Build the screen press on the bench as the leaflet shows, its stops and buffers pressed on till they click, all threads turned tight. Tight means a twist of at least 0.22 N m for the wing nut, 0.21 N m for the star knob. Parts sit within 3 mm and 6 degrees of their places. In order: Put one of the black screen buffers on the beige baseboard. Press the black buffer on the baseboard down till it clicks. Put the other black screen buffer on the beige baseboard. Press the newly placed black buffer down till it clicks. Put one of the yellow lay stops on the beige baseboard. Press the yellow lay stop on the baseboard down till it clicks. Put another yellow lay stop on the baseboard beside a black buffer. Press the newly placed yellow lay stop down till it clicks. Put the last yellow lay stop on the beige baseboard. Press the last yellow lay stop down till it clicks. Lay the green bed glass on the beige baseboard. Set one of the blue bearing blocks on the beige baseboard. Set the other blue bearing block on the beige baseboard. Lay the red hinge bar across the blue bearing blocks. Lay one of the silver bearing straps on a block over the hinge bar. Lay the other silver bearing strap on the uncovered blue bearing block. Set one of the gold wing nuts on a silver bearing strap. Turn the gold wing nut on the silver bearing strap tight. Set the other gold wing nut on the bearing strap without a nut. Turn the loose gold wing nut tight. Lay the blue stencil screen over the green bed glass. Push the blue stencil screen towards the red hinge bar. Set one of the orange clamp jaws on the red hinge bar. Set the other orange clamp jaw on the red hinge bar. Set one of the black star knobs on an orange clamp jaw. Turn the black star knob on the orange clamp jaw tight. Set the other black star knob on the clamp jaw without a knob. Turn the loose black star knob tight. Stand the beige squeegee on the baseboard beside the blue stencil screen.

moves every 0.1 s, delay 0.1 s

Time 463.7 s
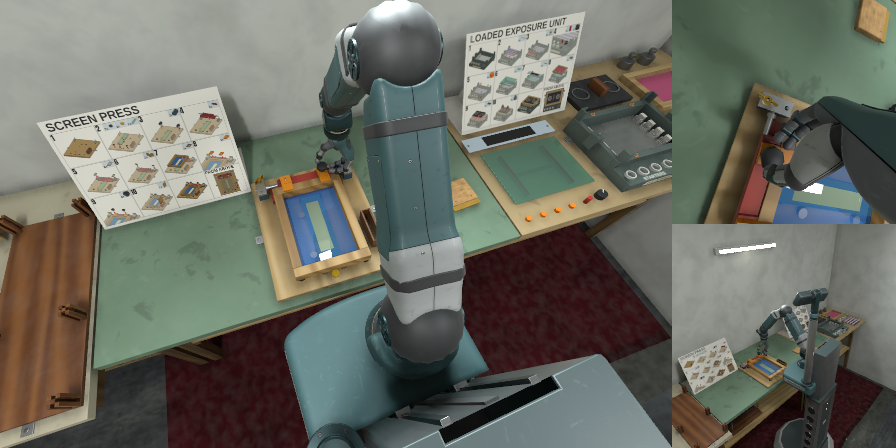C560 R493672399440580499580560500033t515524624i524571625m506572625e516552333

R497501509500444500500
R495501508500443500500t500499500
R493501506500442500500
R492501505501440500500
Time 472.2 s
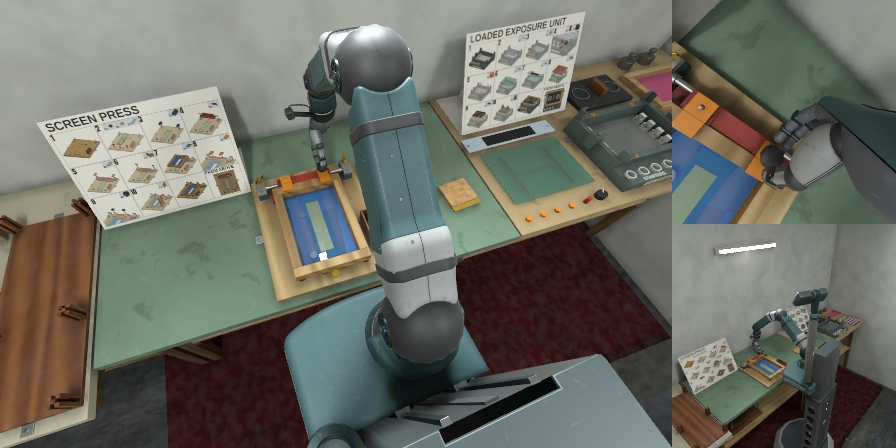C560 R489672402519580443475560576035t515522625i524572625m507572626e511563341

R496501497500467500500
R496501497500467500500
R496501495500457500500
R495501492500446500500
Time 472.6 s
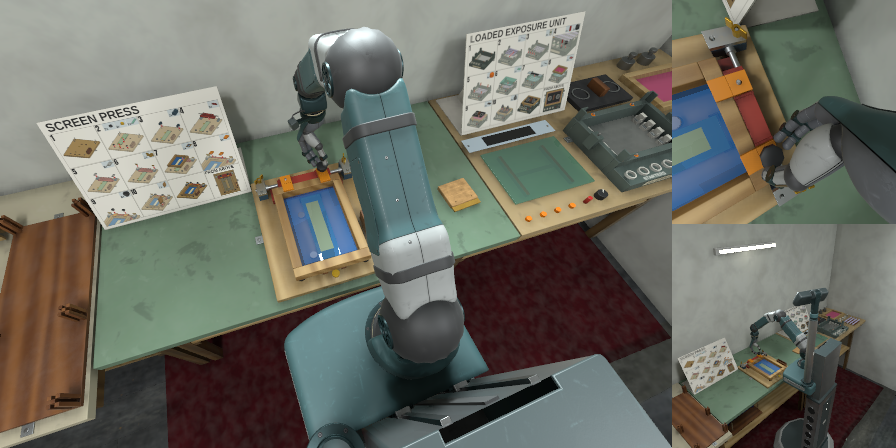C560 R489672401544580459442560554035t515522625i524572625m507572626e509563341

R496501490500440500500
R498500490500439500500
R501501490500439500500
R503501491500441500500
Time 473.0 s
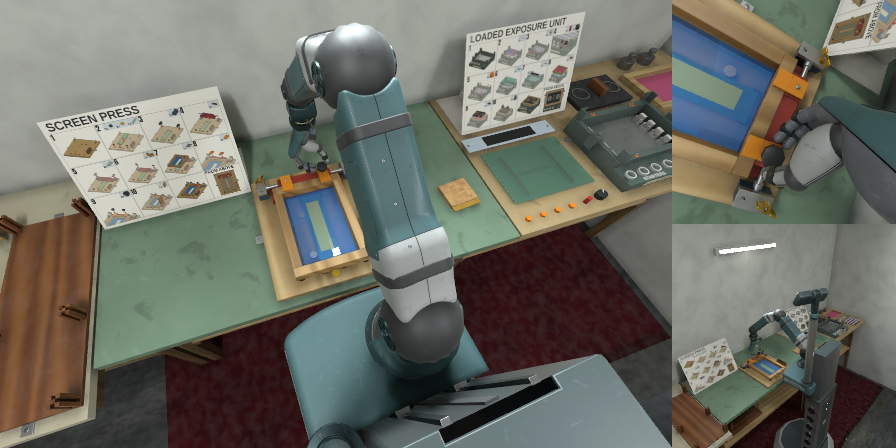C560 R488672399560580507421560492035t515522625i524572625m507572626e506560337

R505501492500442500500
R506501493499443500500
R507501494499443500500
R508501496500444500500
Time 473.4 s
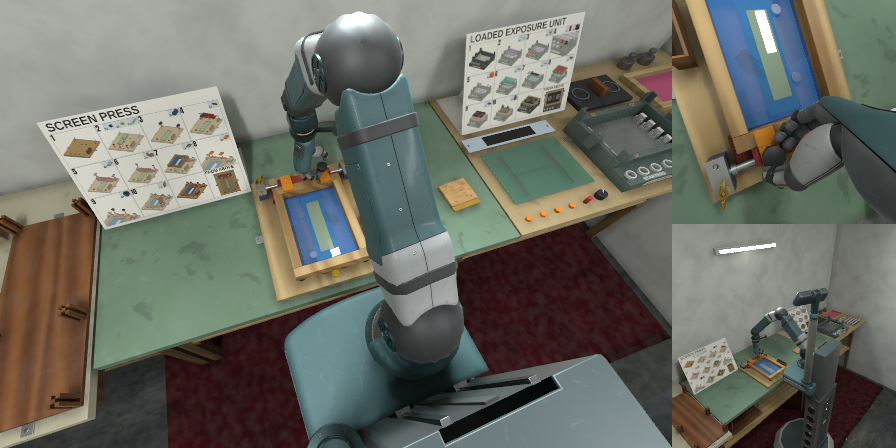C560 R489672397535580549453560435035t515522625i524572625m507572626e506555333

R509502499500445500500
R508503501500450500500
R505504501499468500500
hold
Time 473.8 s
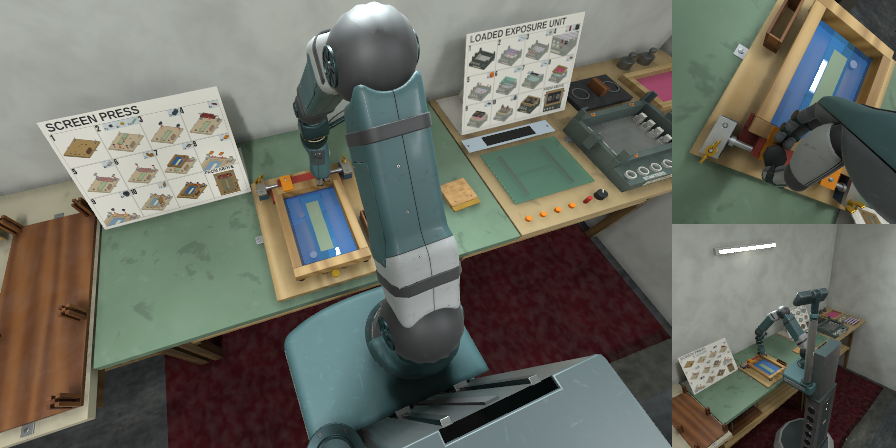C560 R491672397493580560509560421035t515522625i524572625m507572626e509552330

R499501501500498500500
hold
R500501500t500507500i500494500m500493500
R500502500i500489500m500488500
R500503500m500494500
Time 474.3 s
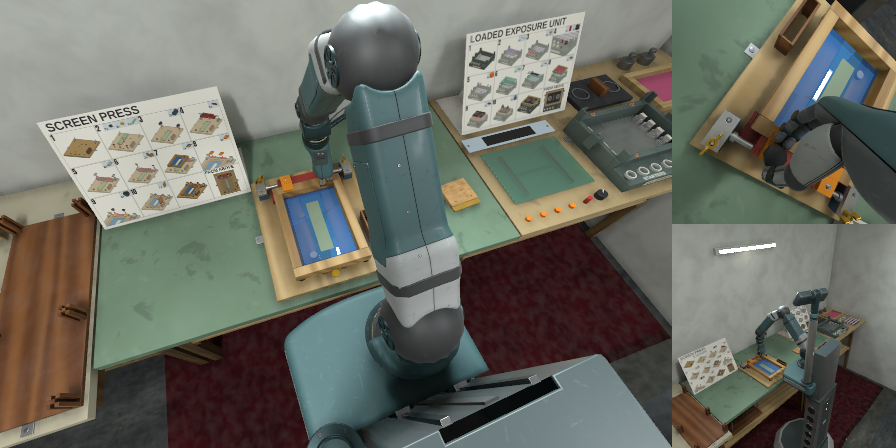C560 R491673397490580559513560421032t515523625i524571625m507571626e510552330

R500502501500501500500t500505500i500499500m500500499
R499501502500503500500t500505500
R498501501500511500500t500503499i499496499m499495499
R497502500500521500500t501507497i499491498m499490498
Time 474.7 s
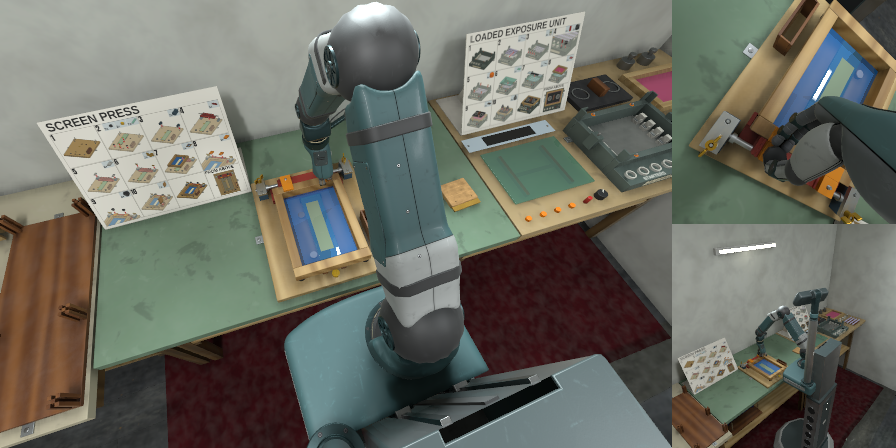C560 R491673397492580559511560421021t515531625i524566626m507568626e510552331

R494502501500535500500t501512495i498488497m499487496
R493501503501547500500t501513496i499491498
R492501505501553500500m500491497
R493501506500555500500t502510497
